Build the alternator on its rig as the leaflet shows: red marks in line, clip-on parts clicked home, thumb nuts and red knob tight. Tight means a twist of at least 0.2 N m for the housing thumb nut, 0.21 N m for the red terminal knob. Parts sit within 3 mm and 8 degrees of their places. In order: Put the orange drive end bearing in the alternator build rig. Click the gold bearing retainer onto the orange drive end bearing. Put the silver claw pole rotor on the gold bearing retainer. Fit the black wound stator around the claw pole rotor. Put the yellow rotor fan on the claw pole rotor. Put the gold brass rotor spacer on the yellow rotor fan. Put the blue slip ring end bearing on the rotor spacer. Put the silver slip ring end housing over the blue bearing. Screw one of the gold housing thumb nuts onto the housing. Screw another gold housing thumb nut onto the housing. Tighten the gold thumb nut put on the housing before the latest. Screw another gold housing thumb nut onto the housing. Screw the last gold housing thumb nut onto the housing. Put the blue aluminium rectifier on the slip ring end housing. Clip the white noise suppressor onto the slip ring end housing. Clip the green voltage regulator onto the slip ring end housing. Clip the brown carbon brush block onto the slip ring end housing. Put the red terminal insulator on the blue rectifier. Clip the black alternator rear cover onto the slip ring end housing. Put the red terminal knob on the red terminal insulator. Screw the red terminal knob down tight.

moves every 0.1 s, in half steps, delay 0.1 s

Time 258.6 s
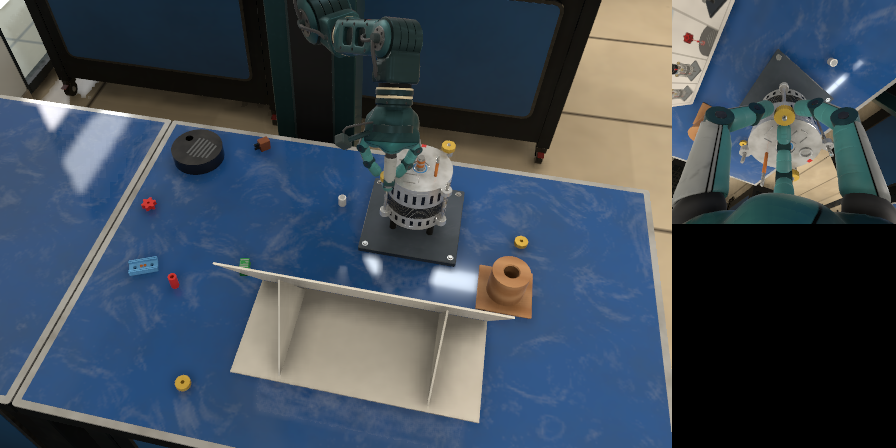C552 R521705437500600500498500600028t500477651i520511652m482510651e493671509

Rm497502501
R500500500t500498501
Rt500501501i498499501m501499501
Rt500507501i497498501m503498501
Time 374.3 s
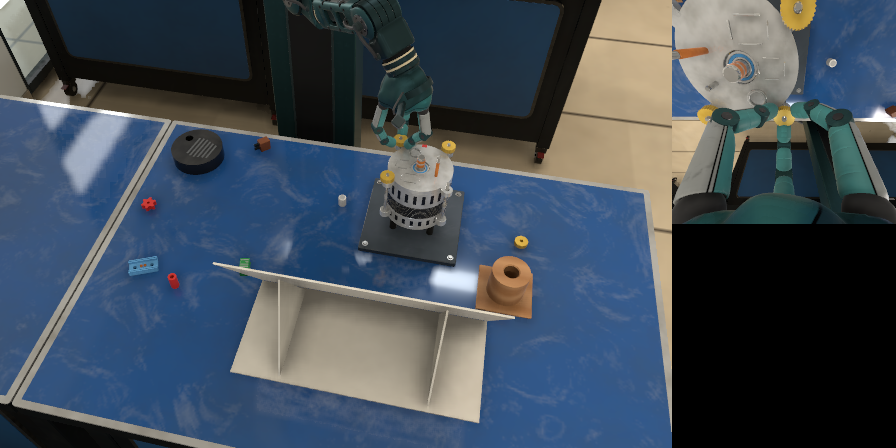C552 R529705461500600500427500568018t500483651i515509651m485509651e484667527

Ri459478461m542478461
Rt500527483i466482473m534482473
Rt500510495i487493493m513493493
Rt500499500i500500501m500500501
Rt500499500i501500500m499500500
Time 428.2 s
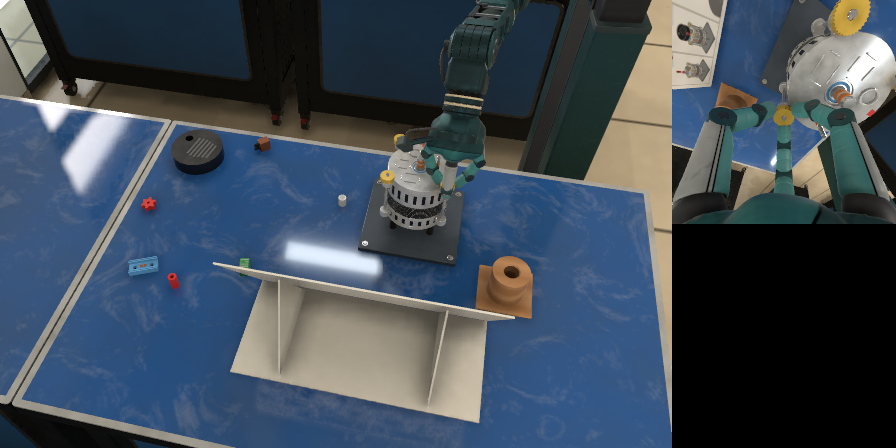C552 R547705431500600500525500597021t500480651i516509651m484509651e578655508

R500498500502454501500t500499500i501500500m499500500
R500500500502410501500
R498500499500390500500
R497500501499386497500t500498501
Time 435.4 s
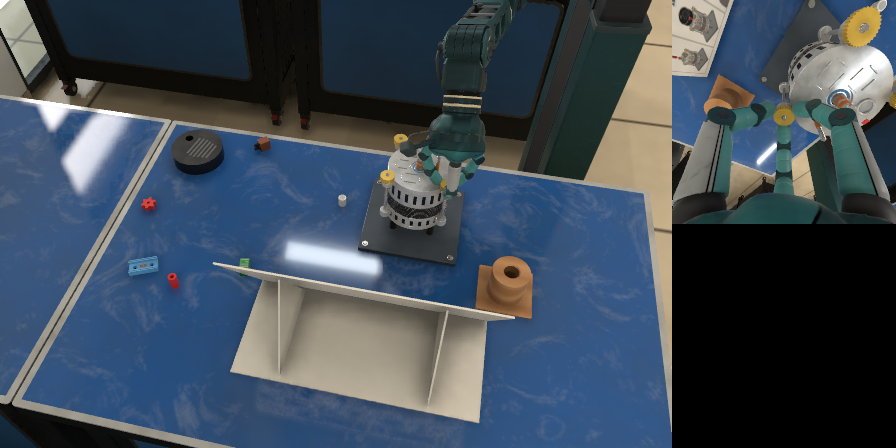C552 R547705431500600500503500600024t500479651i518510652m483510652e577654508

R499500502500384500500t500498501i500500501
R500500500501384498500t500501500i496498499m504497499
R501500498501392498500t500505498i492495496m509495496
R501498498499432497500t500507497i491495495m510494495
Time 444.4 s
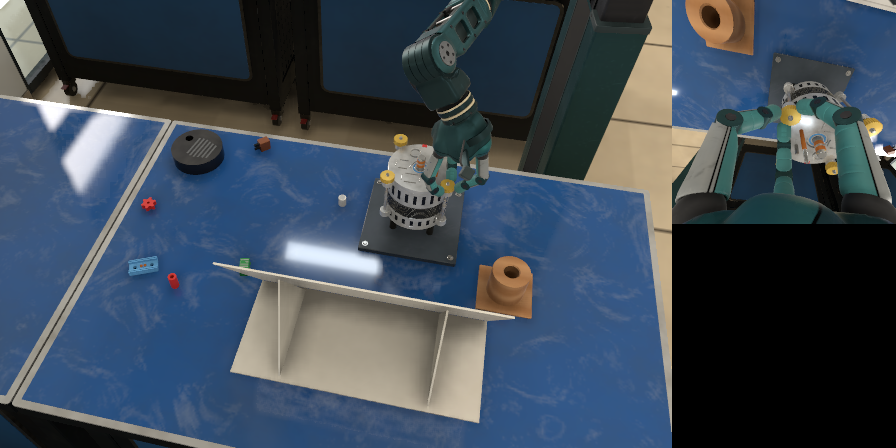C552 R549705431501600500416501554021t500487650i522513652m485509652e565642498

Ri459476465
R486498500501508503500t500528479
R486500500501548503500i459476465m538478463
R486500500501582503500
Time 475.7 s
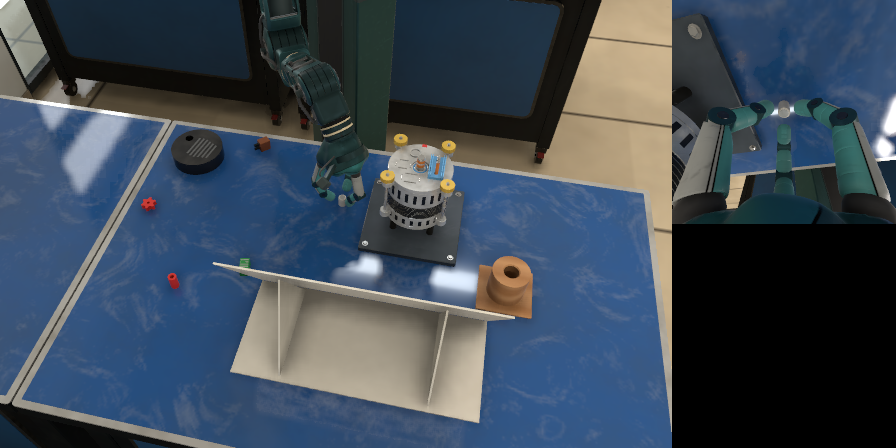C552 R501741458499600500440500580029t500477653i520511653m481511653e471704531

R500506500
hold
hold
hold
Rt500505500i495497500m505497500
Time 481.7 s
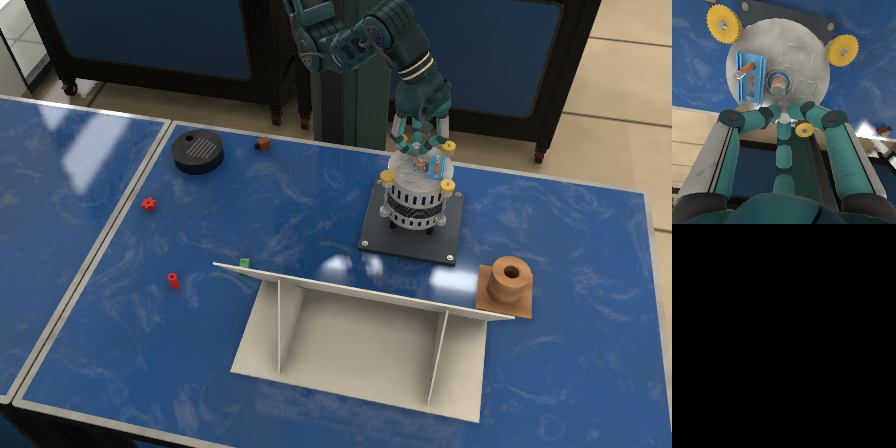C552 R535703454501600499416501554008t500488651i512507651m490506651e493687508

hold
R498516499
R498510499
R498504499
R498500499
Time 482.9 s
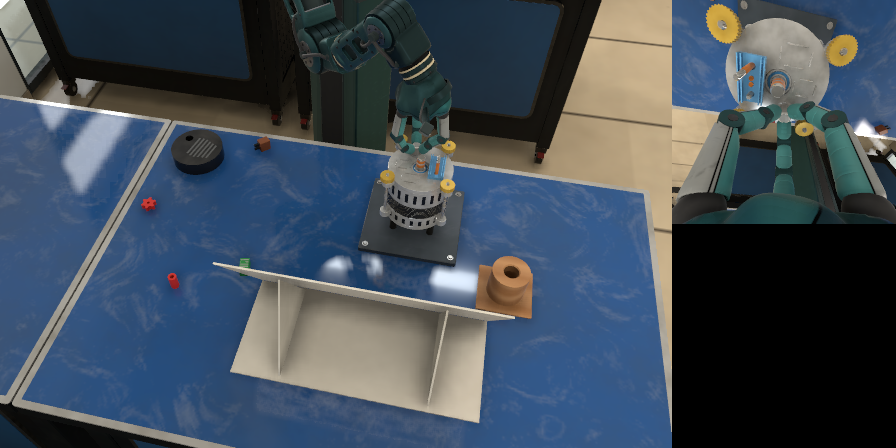C552 R535703454500600500416500554009t500488651i512507652m490506652e493687507

Rt500499500i501500500m499500500
Rt500499499i501501499m499500499
R500498500t500499499i501501499m499500499
Rt500498499i502501499m499501499
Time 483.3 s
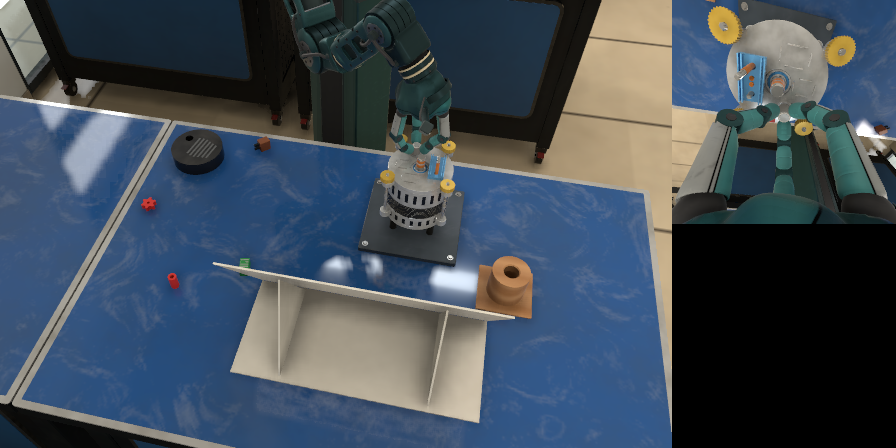C552 R535702454500600500416500554014t500485652i513508652m487508653e493687507

Rt500497500i503502500m498501499
Rt500498500i502501500
Rm497501500
Rt500499501i501501501
Rt500498501
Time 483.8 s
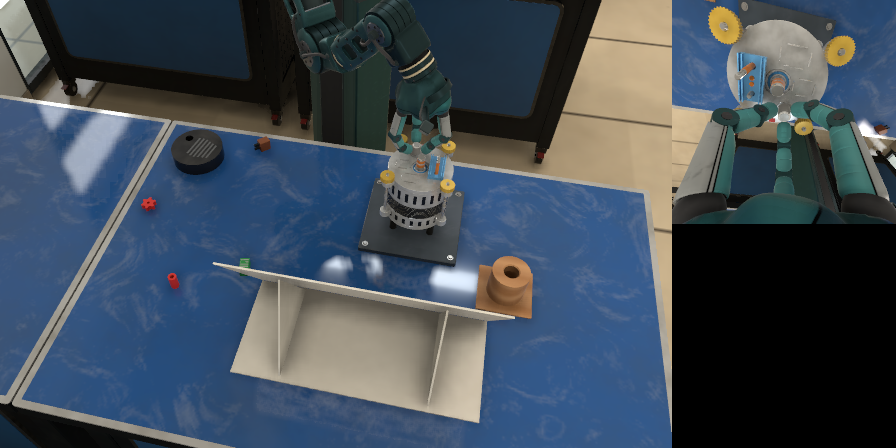C552 R535702454500600500416500554019t500482651i516509652m485509652e493687507

Rm499501501
hold
Rt500499500i501500500
hold
R500486500
R500460500
R491440496t500495500i505503500m495503500
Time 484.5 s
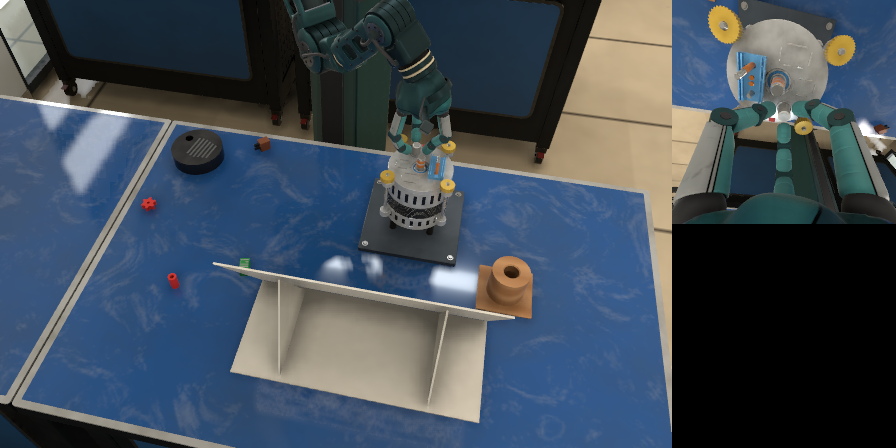C552 R535702454500600500416500554024t500480652i517510653m483510653e494686507

R476436489t500493500i506504500m494504500
R452454477500502500500
R423480465
R402506456502502501500
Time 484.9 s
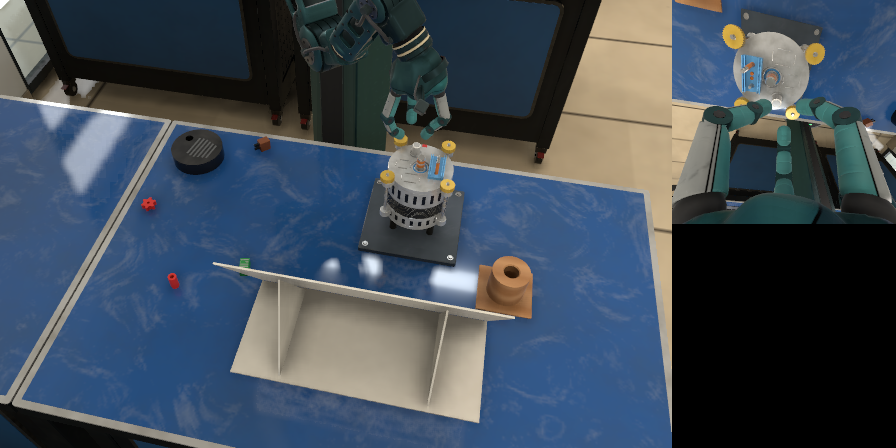C552 R530690452500600499416501554036t500474652i523513653m477513653e494681500

R391522450502502501500
R393536452
R397550452500504500500
R402558456
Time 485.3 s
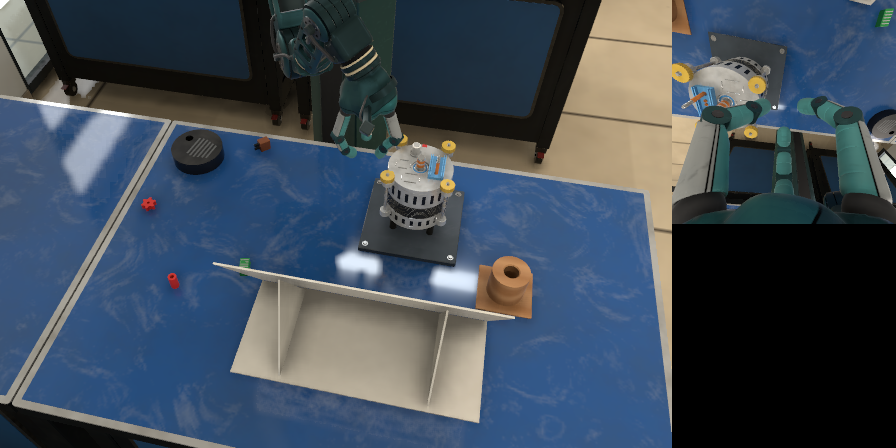C552 R509694442500600500417500555038t500473652i524514653m476514653e481683496

R402562456
R402562456499502502500
R402564456
R404564457500502500500
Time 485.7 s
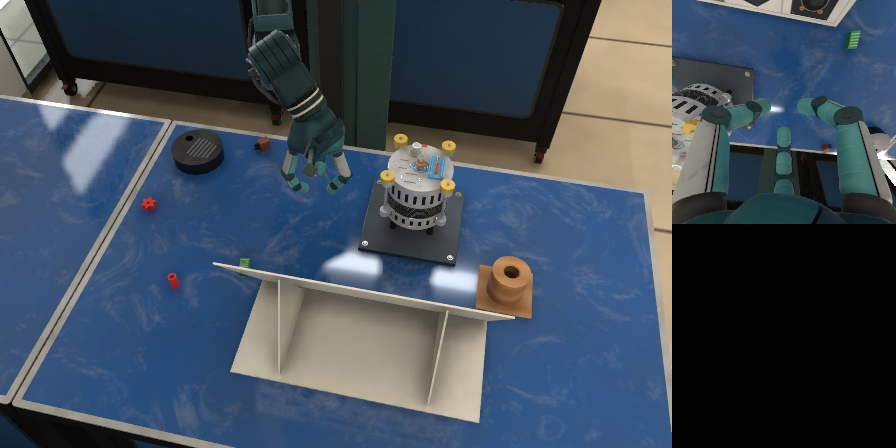C552 R488706433500600500418500557038t500473652i524514653m476514653e469685497

R405564455
R405564455497504501500
R407562456
R419564462
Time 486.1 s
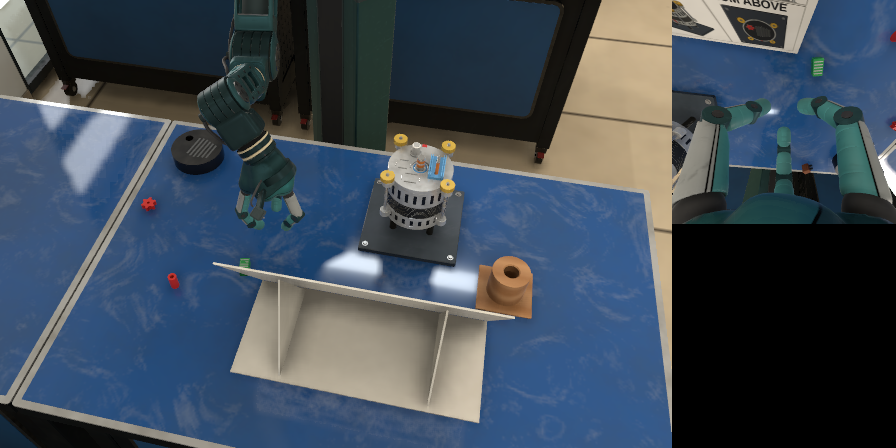C552 R467720423500600501419500558038t500473652i524514653m476514653e459684496

R443568474
R468562486
R489546495
R499528497
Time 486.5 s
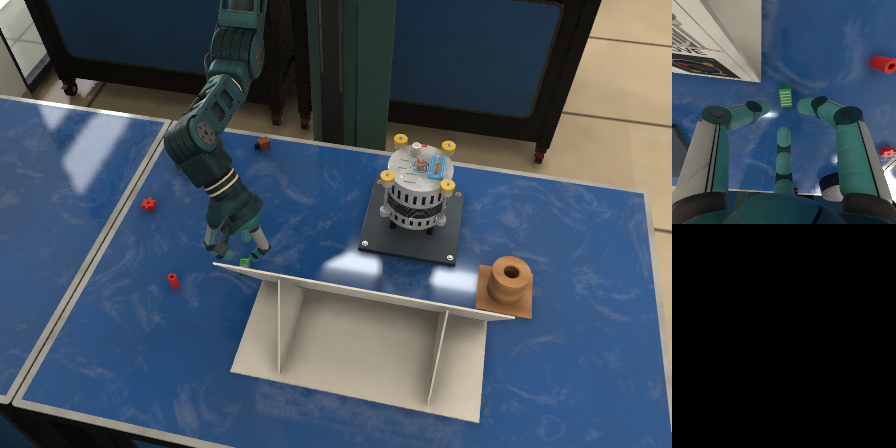C552 R454734418500600500419500559038t500473652i524514653m476514653e452680493

R503514499
hold
hold
R500498500500502500500
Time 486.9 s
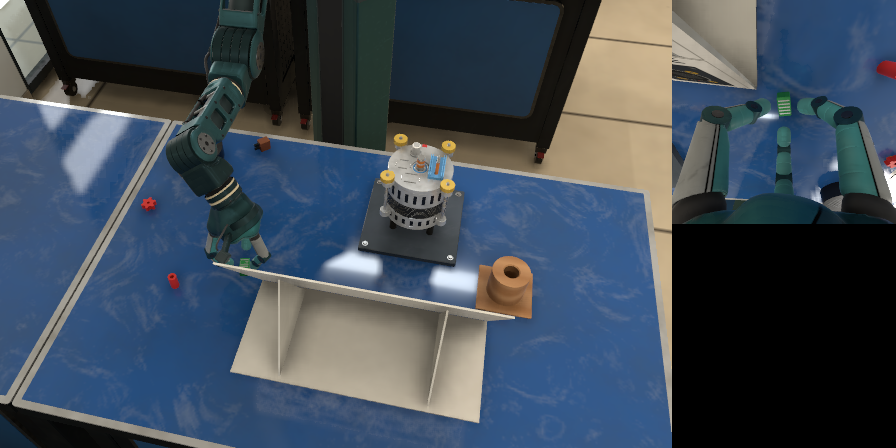C552 R454738417500600500419500559038t500473652i524514653m476514653e452680493

hold
hold
R501504503500498500500
R499510504500496500500
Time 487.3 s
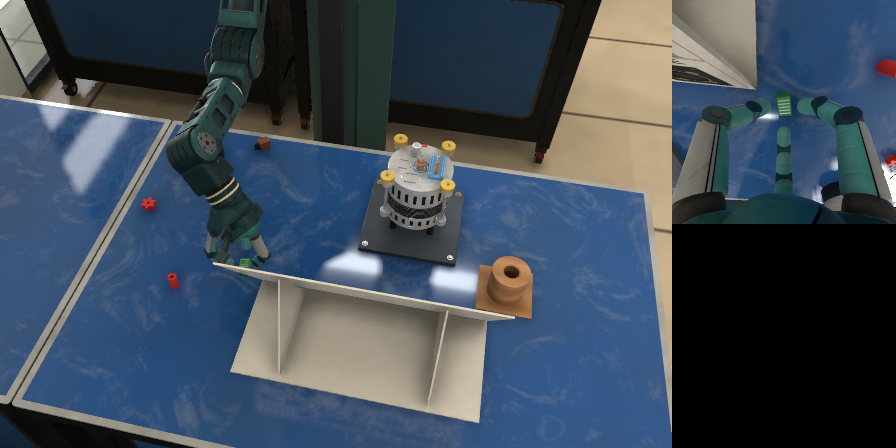C552 R454738417500600500420500560038t500473652i524514653m476514653e452680493

R499520504500496500500
R499526502
R500522500
R500512500
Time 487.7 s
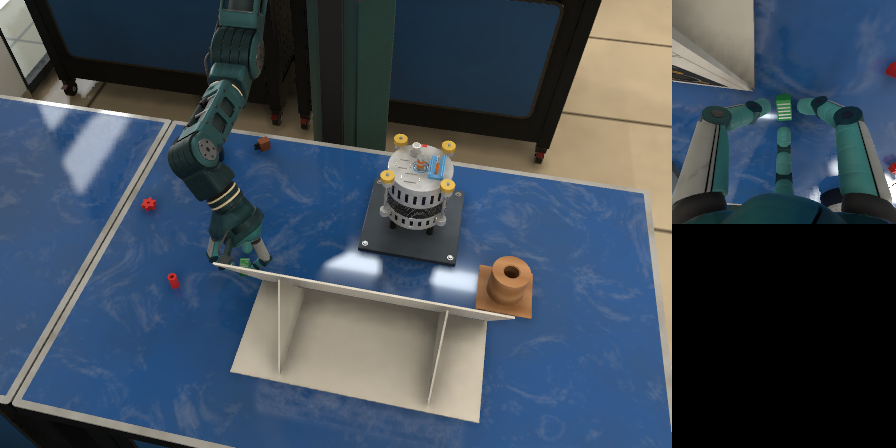C552 R454742418500600500418500558038t500473652i524514653m476514653e452680493

R500506500
R500502500
hold
hold
Rt500503500i497498500m503498500
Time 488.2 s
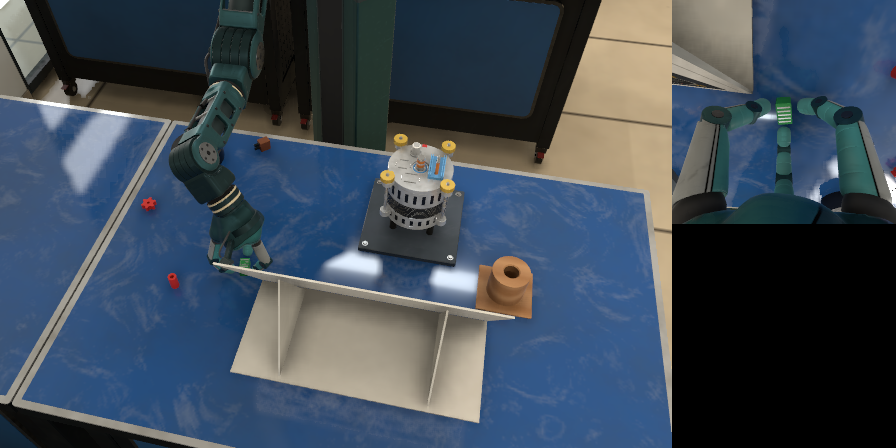C552 R454744418500600500418500558038t500473652i524514653m476514653e452680493

Rt500508500i492496500m508495500
Rt500512500i489494500m511494500
Rt500502500i498499499m503498499
Rt500505498i492496496m508495496
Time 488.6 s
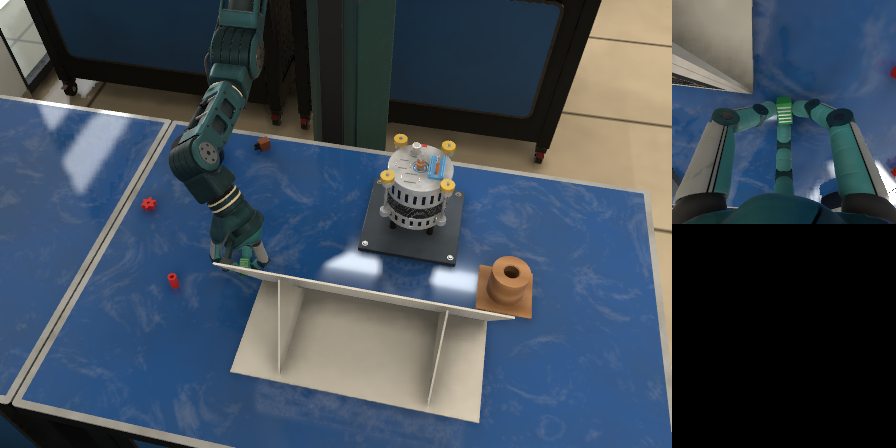C552 R454744418500600500418500558021t500482653i517510653m484509653e452680493

Rt500509495i487492493m513493493
Rt500513494i484491491m516491491
Rm514492492
Ri485491492m510494495
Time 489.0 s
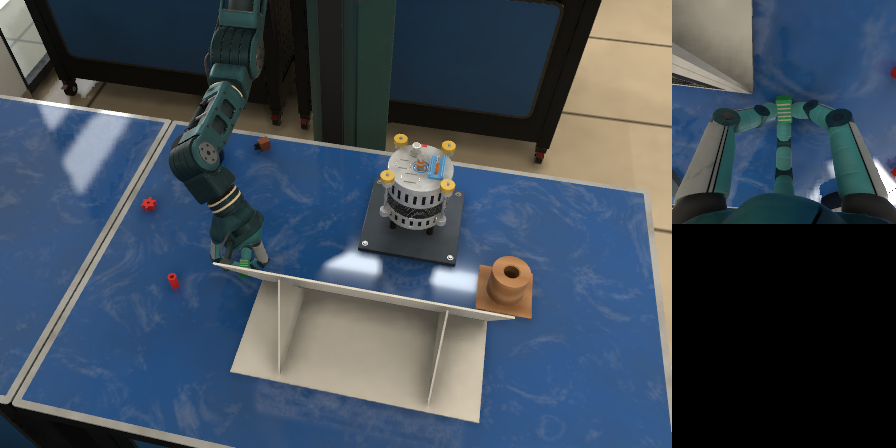C552 R454744418500600500418500558015t500483651i515509651m489506650e452680493

Rm509495495
Ri485491492
R500498500i485490491
R500490500e500488500
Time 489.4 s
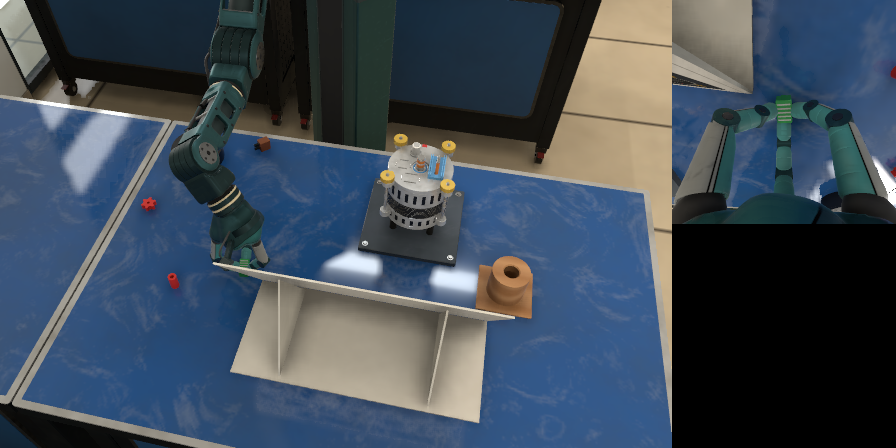C552 R454744418500600500418500558014t500483651i515509651m489506650e452680493

R500474500e500472500
R500458500e500458500
R500450500i485490491e500454500
R499454502i485490491e500454500
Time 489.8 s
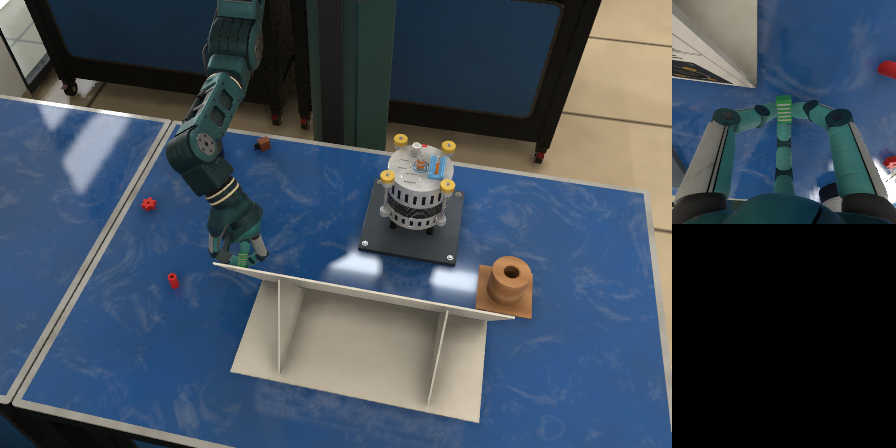C552 R454738418500600500418500558014t500483651i515509651m489506650e452675493

R500466500i485490491e500462500
R500484500i485489491e500478500
Ri485489491
Ri485489491
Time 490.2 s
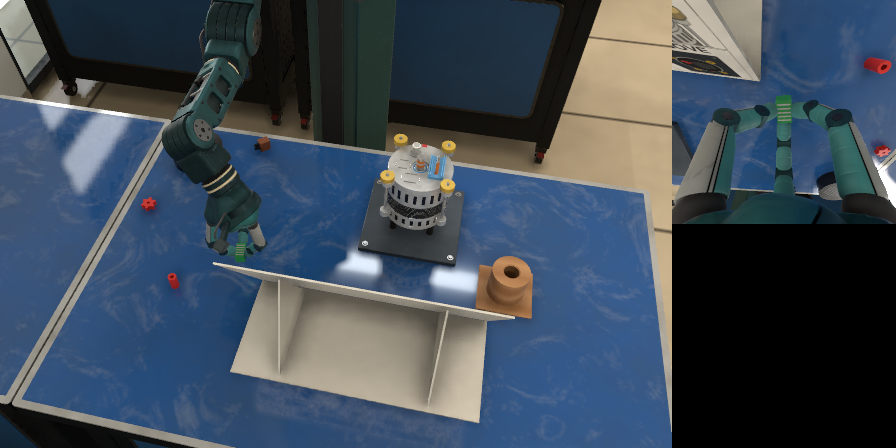C552 R454731418500600500418500558014t500483651i515509651m489506650e452667493

Ri485489491
Ri485489491
R500498500500498500500i486489491m509495495
R502496501500486500500i486488491
R502492501500470500500t501511495i486488491
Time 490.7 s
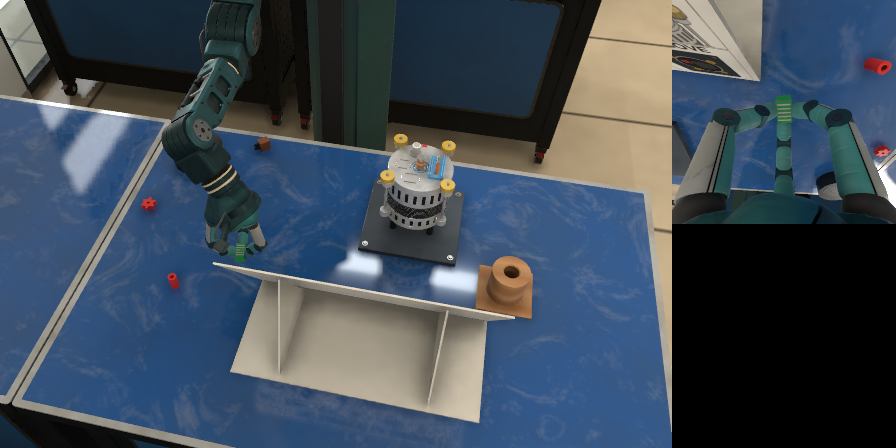C552 R454731418500600500418500557014t500483651i515509651m489506650e452667493

R503490499502452501500t501511495i486488491
R505486496499438502500t501511495i486488491
R509482494493430503500t501511495i486488491
R512482496487430505500t501511495i486488491
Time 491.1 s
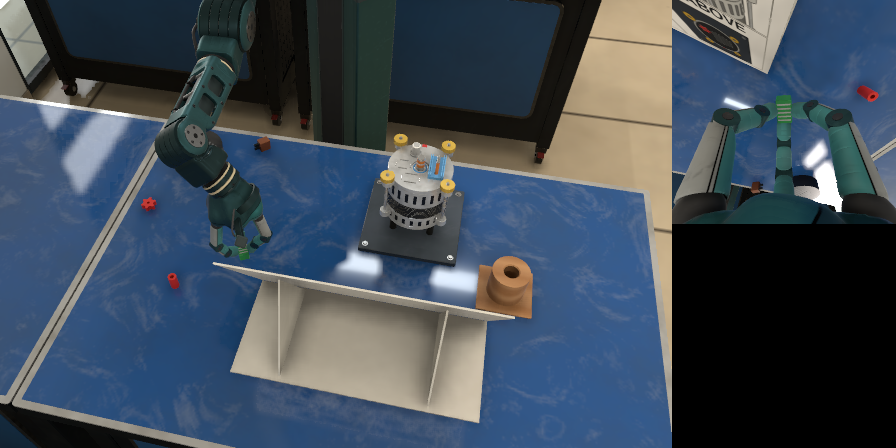C552 R455729418499600499402499522014t500483651i515509651m489506650e451660487

R515480496483432508500t501511495i486487491m509496496
R516480494480434508500t501511495i486487491
R520478492482434509500t501511495i486487491
R523480491484434513500i486487490
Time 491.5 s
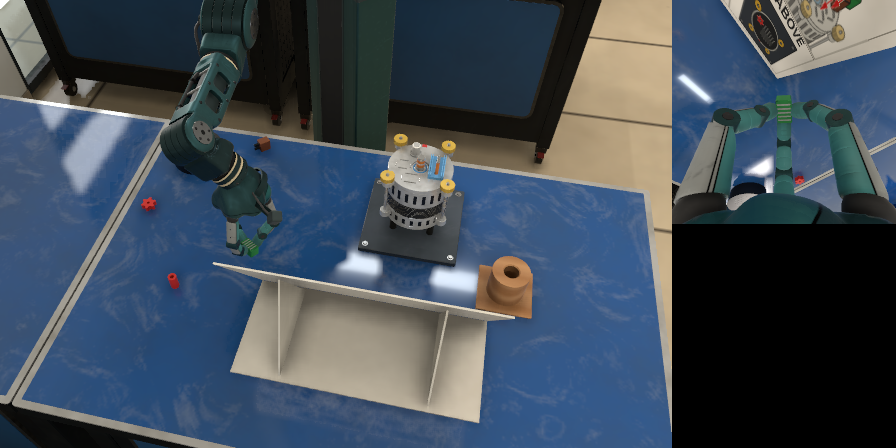C552 R457725416497599486402494479015t500483651i515509651m489506651e453658485

R526478486484434516500t501511494i486487490m508496495
R529478486489432517500t501511494i485487490
R532476485490432518500t501511495i486487491
R534476485489434519500t501511495i486487491m508496496
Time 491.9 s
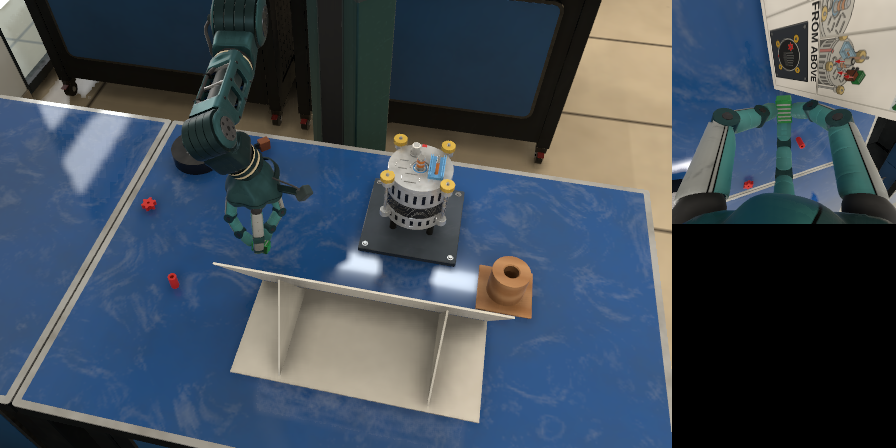C552 R464720413497596473430479432014t500483651i515508651m489506650e457656483

R537476484488434521500t501511495i486487491
R540476484487436523500t501511494i485487490m507496496
R543478483487436523500t501512494i485486490
R546482483486436524500t501512494i486486490
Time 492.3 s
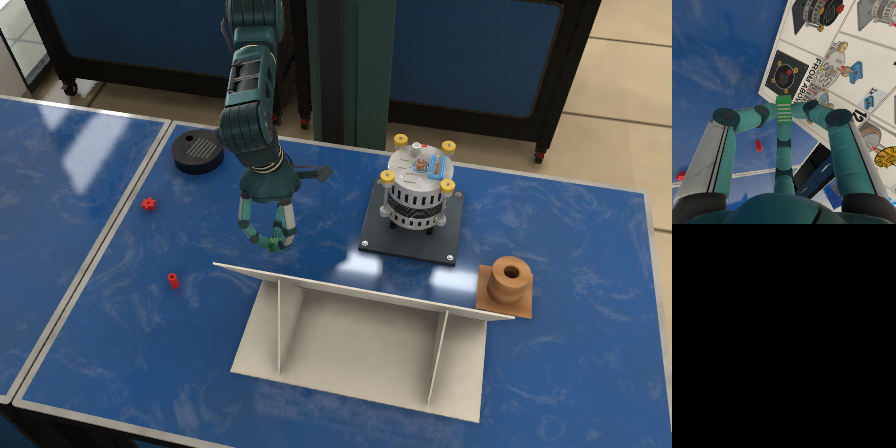C552 R472715409498593463473464411014t500483651i515508651m489507650e465653480

R547480484490436525500t501511495i486487491
R549480485496436527500t501511495i486487491m507497497
R552476484498436528500t501512495i486486491
R555478487498436528500t501512495i486486490
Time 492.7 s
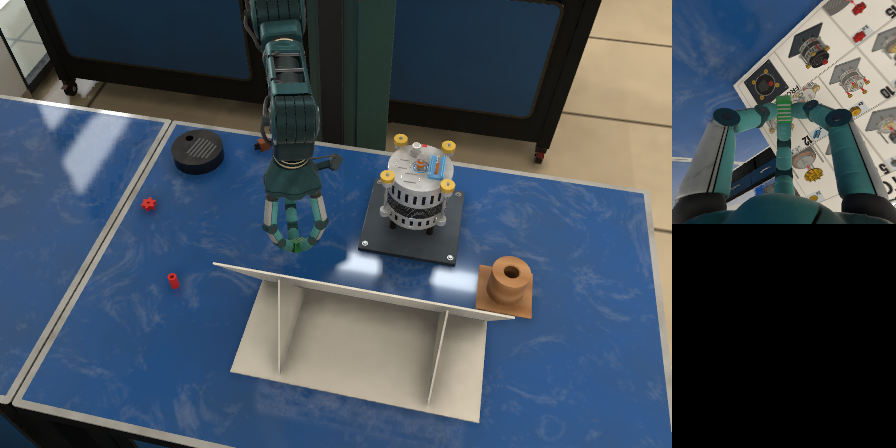C552 R482711405500590457524459412015t500483651i515508651m489507651e474650480

R558476493498436528500t501512494i486486490
R559474499501436527500t501512494i486486490
R559474502501436527500t501512494i486486490m507497497
R559472506501436527500t501512494i486486490m507497497
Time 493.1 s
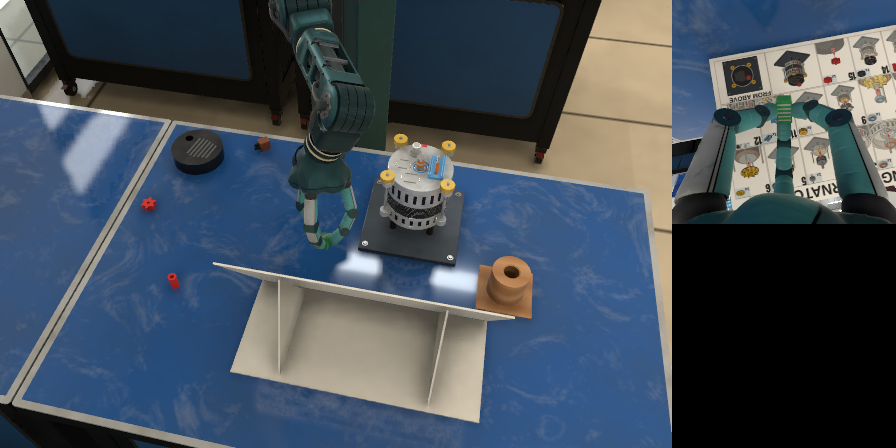C552 R494706403502591458568468435015t500484651i515509651m489507651e485645479

R559474516506436526500t501512494i486486490m507497497
R560472521513436528500t501512494i486486490m507497497
R560470529518436527500t501512494i486486490m506497497
R559472538521436526500t501512494i486486490
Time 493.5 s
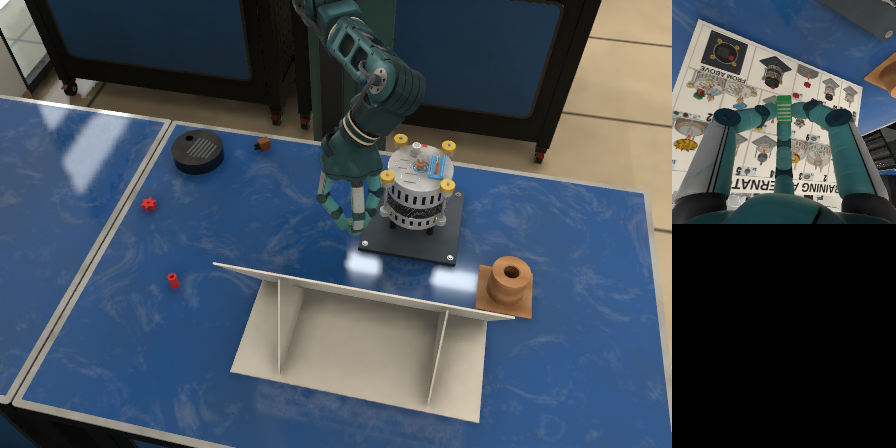C552 R507700407503594465595487473015t500484651i515509651m489507651e494645482

R558470546523438523500t501512494i486486490m506497497
R556470553529438522500t501512494i486486490m506497497
R555470559533438522500t501512494i486486490m506497497
R556470564534438521500t501512494i486486490m506497497
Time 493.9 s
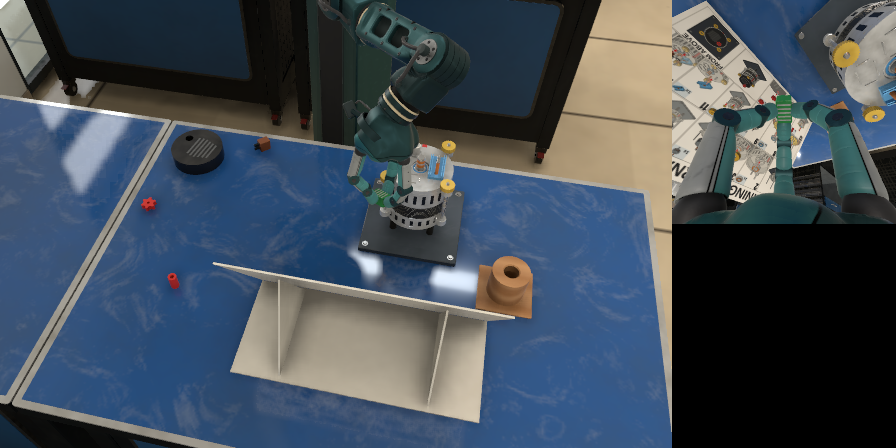C552 R519694417498599485598505518015t500484651i515509651m488507651e503643486

R554472570528440516500t501512494i486486490m506498497
R552474574519442511500t501512494i486486490m506498497
R542490567513452506500t501512494i486486490m506498497
R530508552508464503500t501512494i486486490m506498497
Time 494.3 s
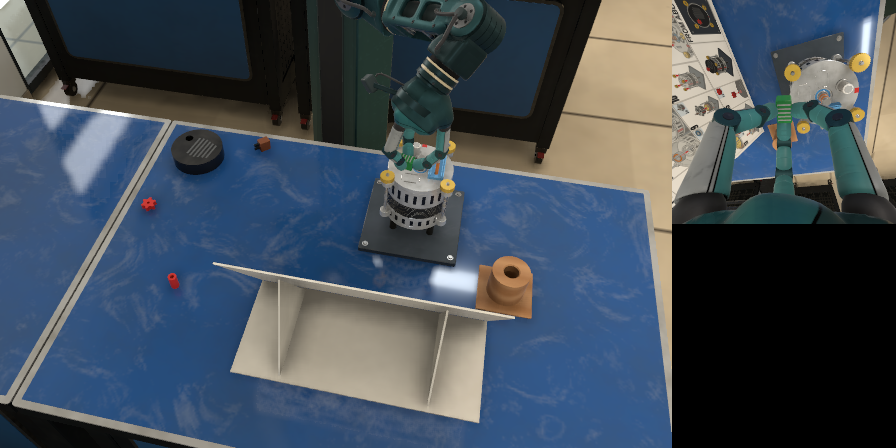C552 R530688432490600500581508559015t500484651i515509651m488507651e510646492

R516538530504480501500t501512494i487485490m505498497
R507562512503492499500t501512494i487485490m505498498
R502562501t501512494i487485490m505498498
R501546498t501511494i487485490m505498498
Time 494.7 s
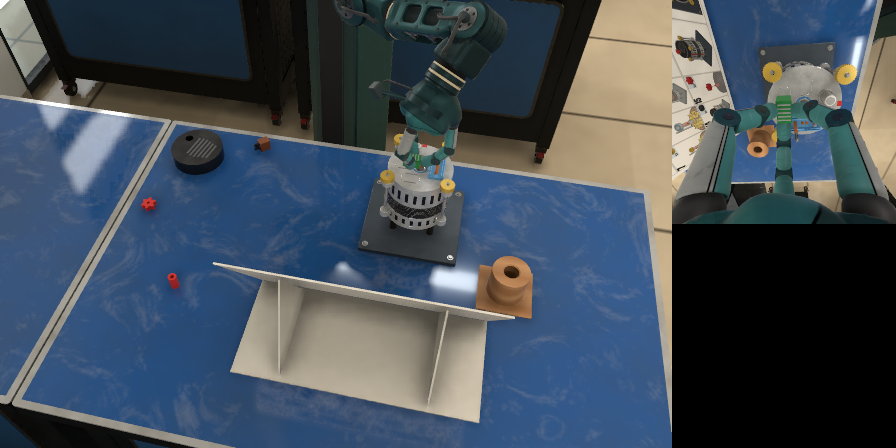C552 R533697438489599502572507569015t500484651i515508651m488507651e511654498

R500524500t501511494i487485490
Rt501512494i487485490
Rt501512494i487485490
Rt501512494i487485490
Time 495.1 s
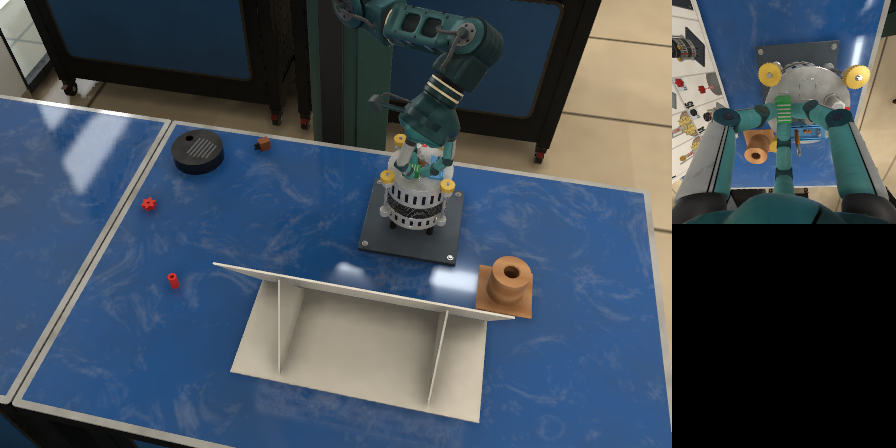C552 R534702438490599502572506569015t500483651i515508651m488507651e510655499

Rt501512494i487485490
R500502500498498496500t501512494i487485490
R498504499496498495500t501512494i487485490
R497506501t501511494i487485490
R499506502t501512494i487485490
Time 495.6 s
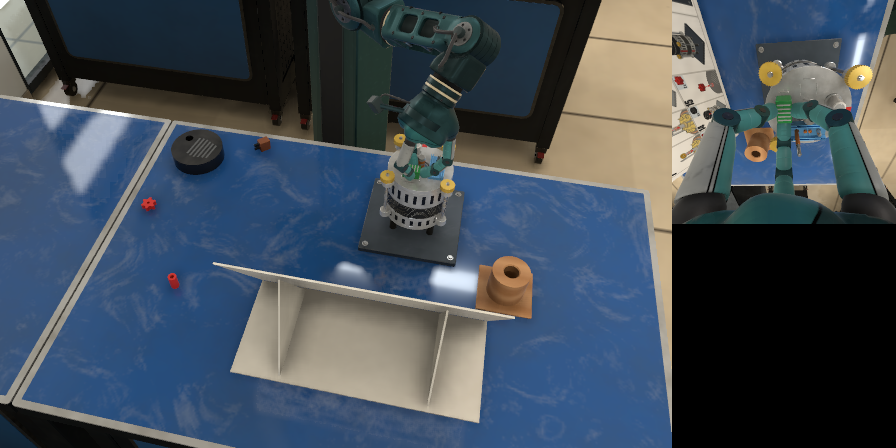C552 R534702437492600500572506569015t500483651i515508651m488507651e509657500

R500508500t501512494i487485490
R500508500t501512494i487485490
R500504500t501511495i487485491m505498498
Rt501511495i487485491m505498498
